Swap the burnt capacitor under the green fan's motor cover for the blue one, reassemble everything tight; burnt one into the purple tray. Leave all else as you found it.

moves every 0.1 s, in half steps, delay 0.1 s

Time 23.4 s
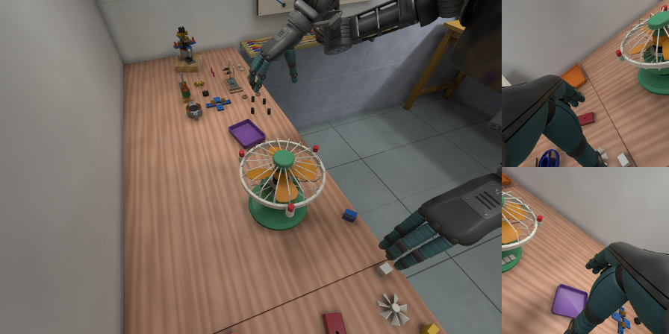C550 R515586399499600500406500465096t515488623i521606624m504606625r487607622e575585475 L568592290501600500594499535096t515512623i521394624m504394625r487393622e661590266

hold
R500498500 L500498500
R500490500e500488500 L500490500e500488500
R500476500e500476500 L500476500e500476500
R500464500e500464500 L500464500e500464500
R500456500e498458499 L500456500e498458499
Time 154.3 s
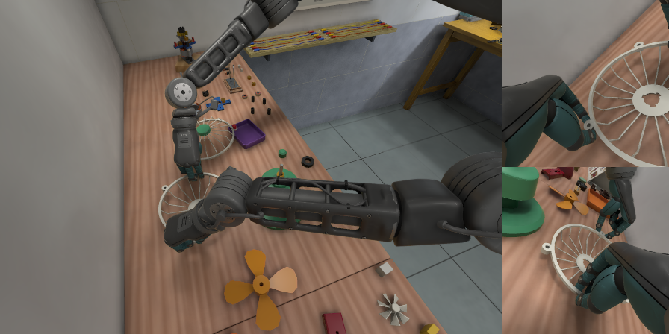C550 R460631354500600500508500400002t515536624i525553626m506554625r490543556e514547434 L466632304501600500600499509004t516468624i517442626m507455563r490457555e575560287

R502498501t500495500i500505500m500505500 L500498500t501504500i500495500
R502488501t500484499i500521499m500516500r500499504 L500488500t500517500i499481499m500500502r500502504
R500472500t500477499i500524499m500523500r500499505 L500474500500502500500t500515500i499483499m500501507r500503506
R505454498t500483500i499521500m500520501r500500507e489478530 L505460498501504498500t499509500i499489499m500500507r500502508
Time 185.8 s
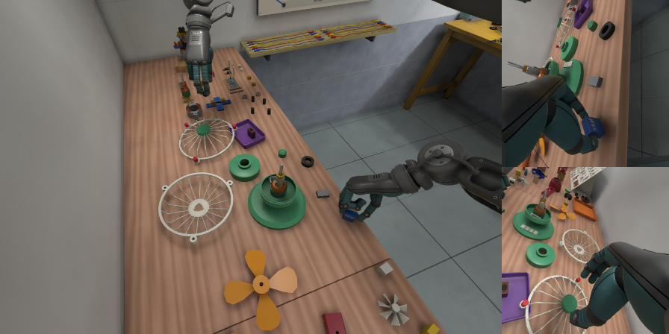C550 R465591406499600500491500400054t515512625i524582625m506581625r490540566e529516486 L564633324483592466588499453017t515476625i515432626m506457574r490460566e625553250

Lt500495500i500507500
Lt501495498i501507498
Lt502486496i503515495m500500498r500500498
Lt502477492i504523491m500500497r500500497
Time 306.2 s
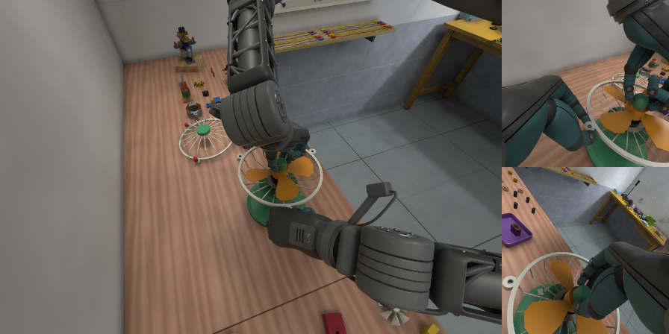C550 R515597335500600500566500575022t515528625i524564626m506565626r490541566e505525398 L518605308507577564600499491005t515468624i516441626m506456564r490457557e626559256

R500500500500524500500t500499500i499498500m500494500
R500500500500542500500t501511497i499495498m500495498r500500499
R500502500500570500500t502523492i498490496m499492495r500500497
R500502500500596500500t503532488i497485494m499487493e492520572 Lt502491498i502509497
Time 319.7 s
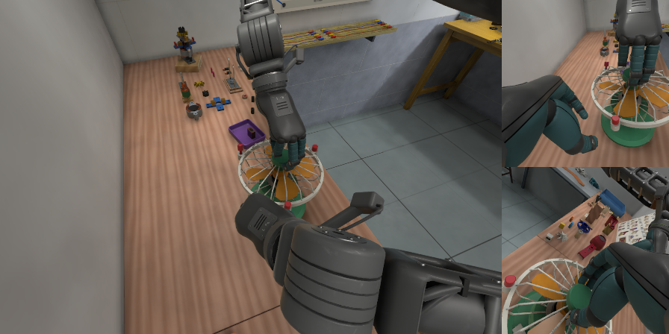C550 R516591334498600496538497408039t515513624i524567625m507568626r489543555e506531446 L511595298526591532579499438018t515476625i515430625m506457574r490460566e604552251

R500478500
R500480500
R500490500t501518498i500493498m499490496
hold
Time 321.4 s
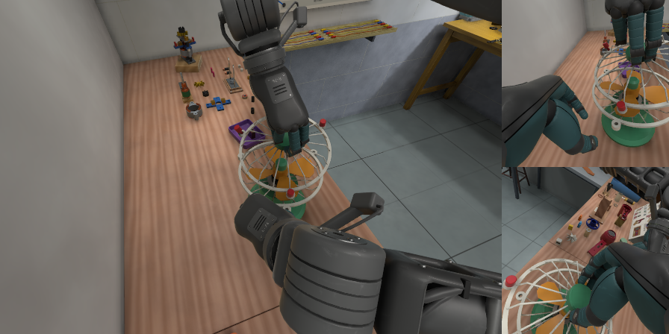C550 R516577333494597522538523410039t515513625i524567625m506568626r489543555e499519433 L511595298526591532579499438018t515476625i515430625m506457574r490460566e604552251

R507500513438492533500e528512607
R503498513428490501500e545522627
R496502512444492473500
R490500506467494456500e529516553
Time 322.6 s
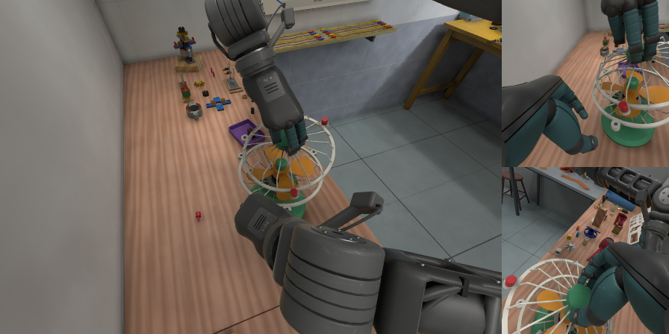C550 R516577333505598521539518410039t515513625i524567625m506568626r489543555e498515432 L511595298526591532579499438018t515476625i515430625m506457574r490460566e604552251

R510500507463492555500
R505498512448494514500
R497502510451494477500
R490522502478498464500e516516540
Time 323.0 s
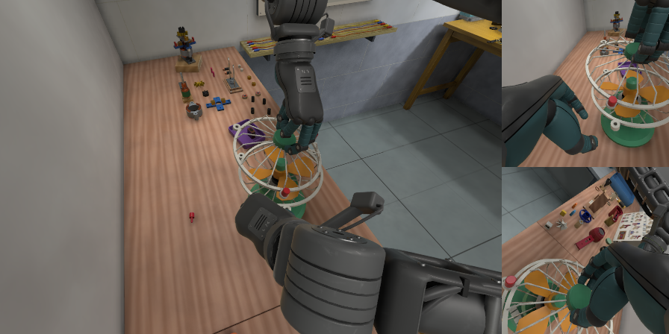C550 R517577333477597501538510408039t515513624i524567625m506568626r489543555e500515442 L511595298526591532579499438018t515476625i515430625m506457574r490460566e604552251

R491544495505500469500
R497548494512500481500
R498544499
R501526503
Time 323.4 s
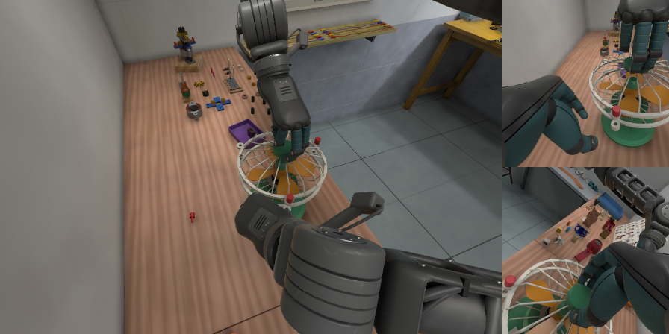C550 R516585333498600496539497408039t515513624i524567625m506568626r489543555e502520444 L511595297526591532579499438018t515476625i515430625m506457574r490460566e604552251

hold
hold
hold
R499502502
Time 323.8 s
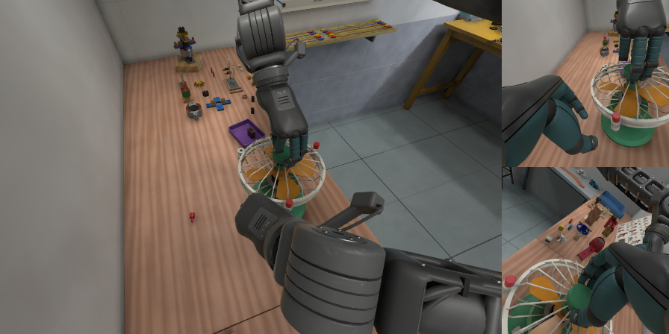C550 R516588333498600496539497408039t515513624i524567625m506568626r489543555e502520444 L511595298526591532579499438018t515476625i515430625m506457574r490460566e604552251

R498504504501500498500
R496508503
R497508501
R501506498
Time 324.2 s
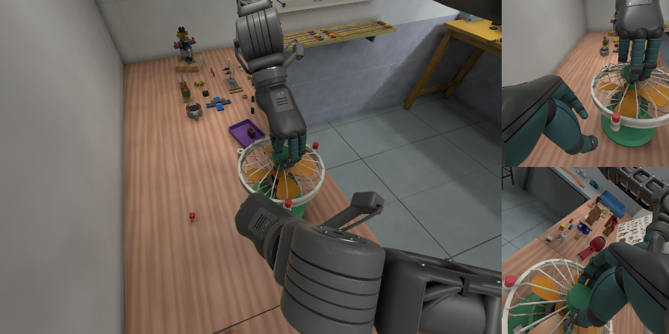C550 R516589334499600496539497408039t515513624i524567625m506568626r489543555e502521444 L511595298526591532579499438018t515476625i515430625m506457574r490460566e604552251

R502502496
R503500499
R503500504
R501502507
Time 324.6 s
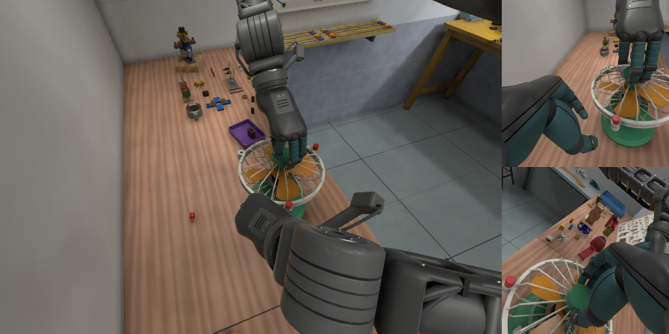C550 R516589334498600496539497408039t515513624i524567625m506568626r489543555e502521444 L511595298526591532579499438018t515476625i515430625m506457574r490460566e604552251

R497502505
R496500500
R495500497
R499502497
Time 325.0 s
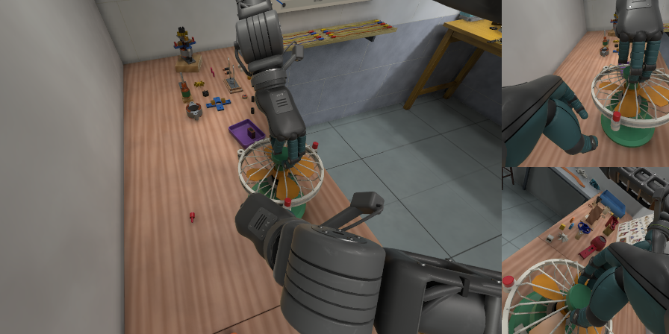C550 R516589334499600496539497408039t515513624i524567625m506568626r489543555e502521444 L511595298526591532579499438018t515476625i515430625m506457574r490460566e604552251

R503504499
R503506499
R500506500
R500504500
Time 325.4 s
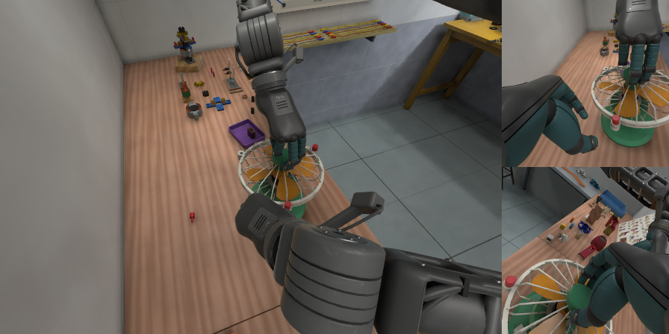C550 R516590334499600496539497408039t515513624i524567625m506568626r489543555e502522444 L511595298526591532579499438018t515476625i515430625m506457574r490460566e604552251

R500502500
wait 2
Rt500507499i499497499m500497499
R500500500t500501500i500500501m500499500
Rt500498500i500502500m500502500
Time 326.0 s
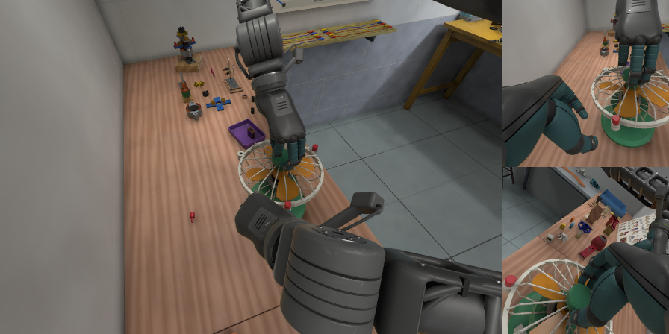C550 R516591334498600496539497408040t515513624i524567625m506568626r489543555e502522444 L511595298526591532579499438018t515476625i515430625m506457574r490460566e604552251

R500496500t500496500i500504500m500504500
R500486500t500492499i500515499m500515499r500499503
R504474502t500494500r501498506 L501496503497496501500
R519464507t501500500i500510500m500509500r501497507 L506478514487482507500
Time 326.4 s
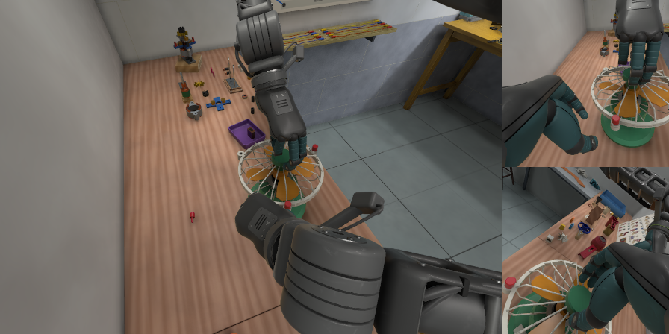C550 R516589334498600496539497408055t515507624i524576625m506577625r489542557e502522444 L511595298526591532579499439018t515476625i515430625m506457574r490460566e604552251

R540464514t500505500r501498506 L512460529477466515500
R567482523503500499500t500506500r500500505e502490517 L517460540467454517500
R586502533505500498500e505500516 L518474548462448516500
R588520534m501500500e509512514 L514494548465450516500
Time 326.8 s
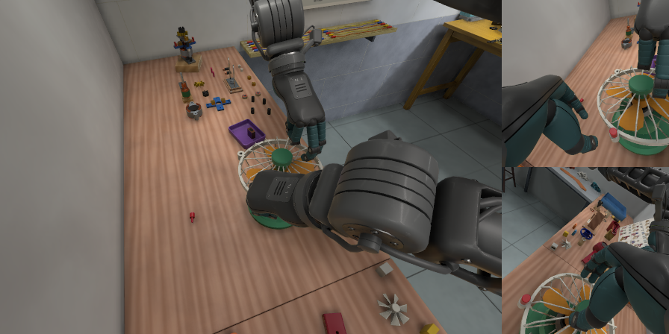C550 R528584338499600498539499408057t515511624i524582625m506582626r490540565e503519448 L513588304509598516594497465018t515476625i515430625m506457574r490460566e611551249

R575536530503500499500r500500501 L510516541469454513500
R551536519 L507524526476466508500e493530535
R522520509
R504506500 L498502499496496500500
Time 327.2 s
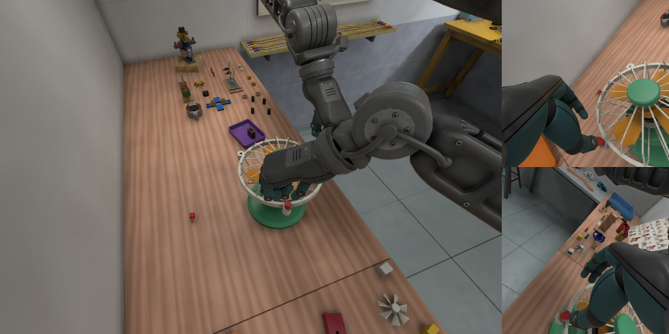C550 R540590343499600499539500408056t515511624i524582625m507582626r490540566e504523449 L515591310501600501599499488018t515476625i515430625m506457574r490460566e612557254

L497500496
hold
R502510496
R504526488
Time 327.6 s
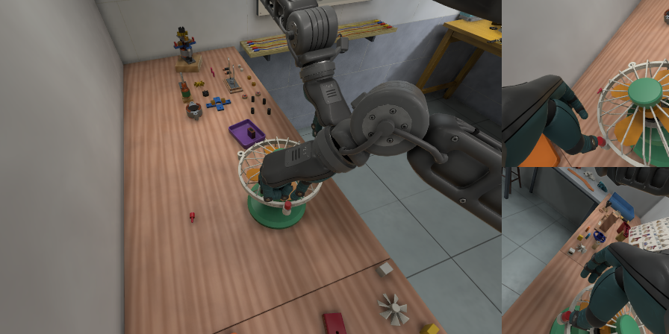C550 R540591343499600499539499408056t515511624i524582625m507582626r490540566e505524449 L514591310501600500599499488018t515476625i515430625m506457574r490460566e611557255

R505532487501500498500
R503526490
R500518496
R498516499
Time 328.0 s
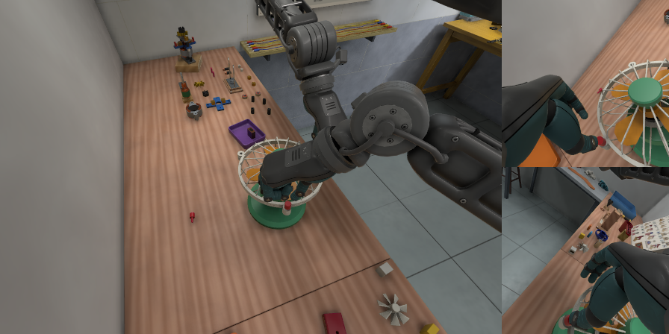C550 R540595340500600499539500408057t515511624i524582625m507582626r490540566e505527446 L514591310501600500599499488018t515476625i515430625m506457574r490460566e611557255

R496522500
R496528500t499502501
R496530503t498503501
Rt497504501
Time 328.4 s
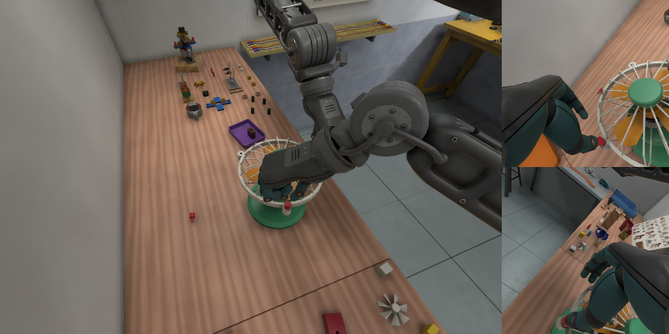C550 R540596340499600501539501408059t518508624i524582625m507582626r490540566e505527445 L514591310501600500599499488018t515476625i515430625m506457574r490460566e611557255

Rt496506501
Rt495506501
Rt494507501
R499522506
R499510506t493507501
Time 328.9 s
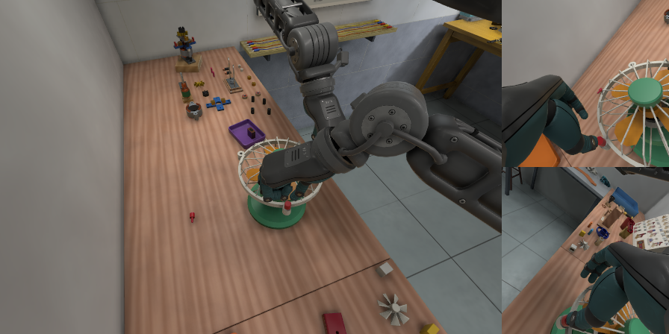C550 R540596340499600502539503408058t518509624i524582625m507582626r490540566e504527444 L514591310501600500599499488018t515476625i515430625m506457574r490460566e611557255

R497490505t493507500
R497464501t494506500
R488446519494504499500t498502499 L496508500
R474448554497512501500t503497500 L487524503
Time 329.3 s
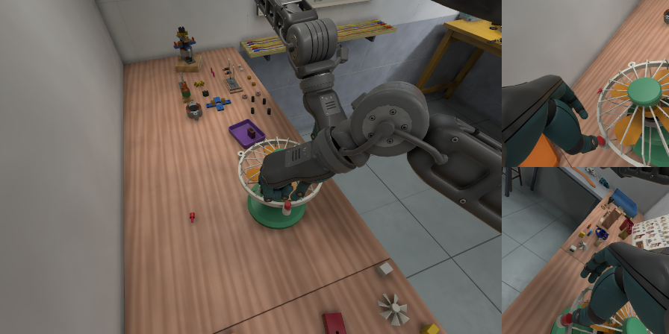C550 R539591340499600500539501408051t511516625i524582625m507582626r490540566e504524448 L514591310501600500599499488018t515476625i515430625m506457574r490460566e611557255

R459460592498520499500t504496500 L486532506
R451470608498526499500t503496500 L490526506
R444478613500528500500e566442624 L496520503
R440482611501528498500 L500518500
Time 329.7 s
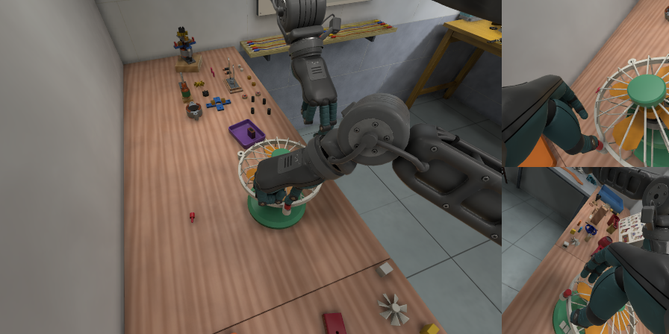C550 R531583359499600499524499403055t514512625i524582625m507582626r490540566e514514472 L512596311501600500599499488018t515476625i515430625m506457574r490460566e610559257

R435482613501528498500 L501522503
R431482615500528500500 L503528504
R435480617502528501500 L505530503
R444480622502530501500
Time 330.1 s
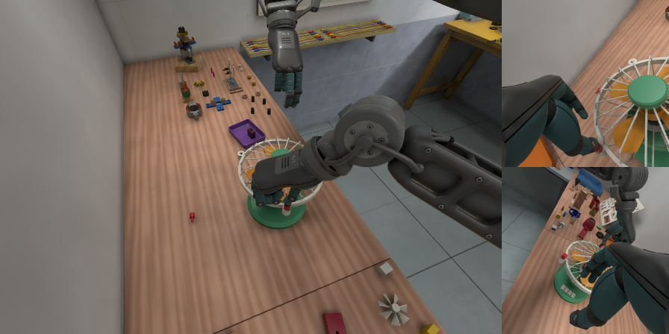C550 R516579382499600499504499400056t514512625i524582625m507582626r490540566e533503492 L511597311502600500599498488021t514479624i515430625m506457574r490460566e609559257

R455480621500530500500 L508530502t502496500
R464482621501528498500 Lt502495500
R466482613501526498500 Lt503494500
R461482606502526501500e587474523
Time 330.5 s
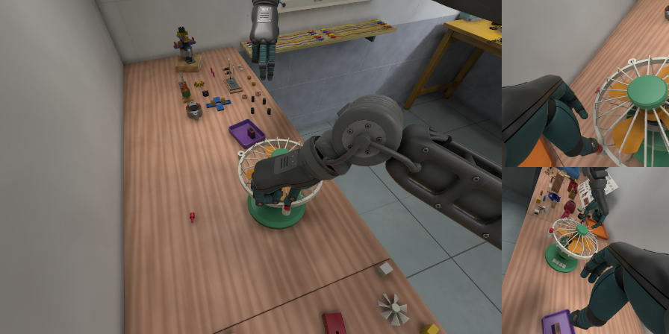C550 R508576404499600500486500401056t514512625i524582625m507582626r490540566e551495501 L511597311502600500599498488020t513479624i515430625m506457574r490460566e609559257

R463484589502522501500 Lt503494500
R471488568500516500500 Lt503493500
R482492543501510498500 Lt504493500
hold
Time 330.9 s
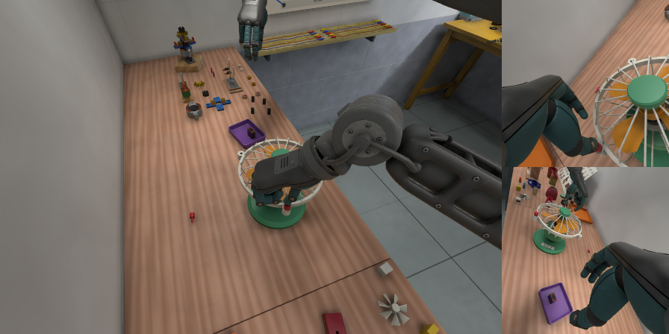C550 R501572422499600500471500404056t514512625i524582625m507582626r490540566e565491504 L511597311503600500599497488020t514478624i515430625m506457574r490460566e609559257

Lt504493500
Lt504492500
Lt504492500
R501500503
Lt504492499
L505518503t505491499
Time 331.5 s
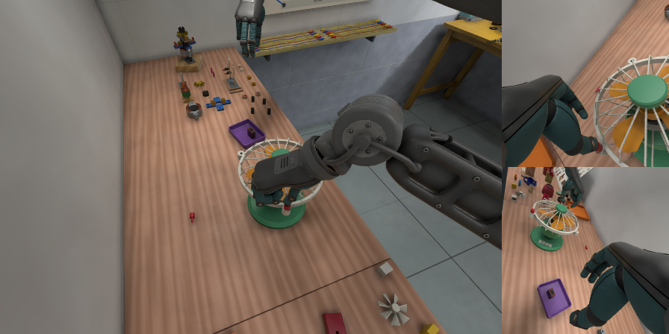C550 R499572424499600501469500405056t514512625i524582625m507582626r490540566e566491504 L511597311503600500599497488019t514478625i515430625m506457574r490460566e609559257

L505504503
L505482503
L504460500500500504500
L520442479501512503500t498503500
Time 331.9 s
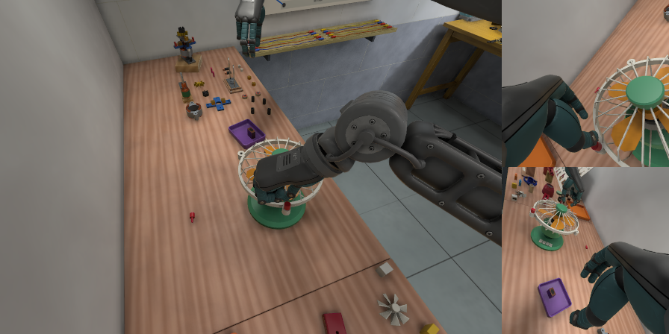C550 R500572425500600501469501405056t514512625i524582625m507582626r490540566e566491504 L512594311502600500599498488011t519470624i515430625m506457574r490460566e609559257

L538438457501524503500t497506500
L561444435500538500500t496507501
L574454423500546500500
L577460421501548498500
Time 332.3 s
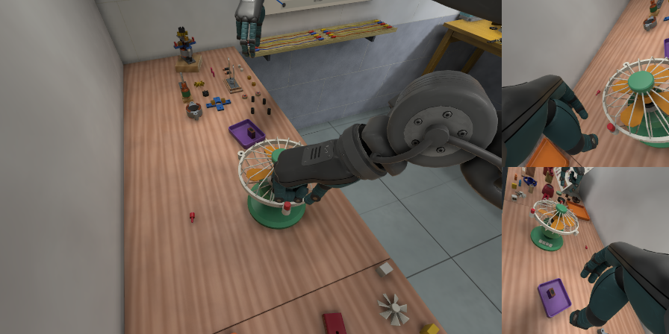C550 R499572424499600501469500405056t514512625i524582625m507582626r490540566e566491504 L523581300501600500594499465018t515476624i515430625m506457574r490460566e620544242

L574462423501546498500
L560468436500538500500
L545476451500528500500
L526488475501516498500
